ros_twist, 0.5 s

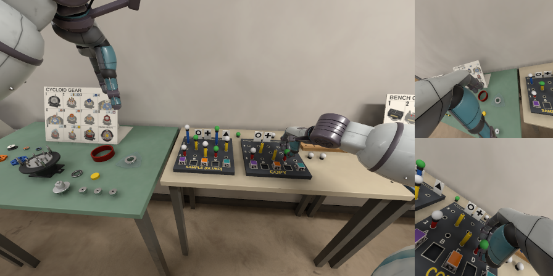R 536 -639 896, 13 -10 -99, 81 -56 17, 23, tips 21 37 152, 34 80 154, 9 81 153. L 717 -41 1208, 0 0 -100, -100 0 0, 119, tips 22 14 152, 30 -130 154, 6 -130 154. Base. Camera 229 -45 1351, 71 -42 -56, -50 -86 0

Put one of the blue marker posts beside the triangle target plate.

right_twist: {linear: {x: -0.019, y: -0.067, z: 0.085}, angular: {x: 0.01, y: 0.01, z: 0.00}}
right_gripper: {position: 0.021}
right_thumb: {thumb_x: 0.000, thumb_y: 0.000, thumb_z: 0.002}
right_index: {index_x: -0.002, index_y: -0.004, index_z: 0.001}
right_middle: {middle_x: 0.000, middle_y: -0.004, middle_z: 0.002}
left_twist: {linear: {x: 0.000, y: 0.000, z: 0.000}, angular: {x: 0.00, y: 0.00, z: 0.00}}
left_gripper: {position: 0.119}
left_thumb: {thumb_x: 0.000, thumb_y: 0.000, thumb_z: 0.000}
left_index: {index_x: 0.000, index_y: 0.000, index_z: 0.000}
left_middle: {middle_x: 0.000, middle_y: 0.000, middle_z: 0.000}
cmd_vel: {linear: {x: 0.000, y: 0.000}, angular: {z: 0.000}}
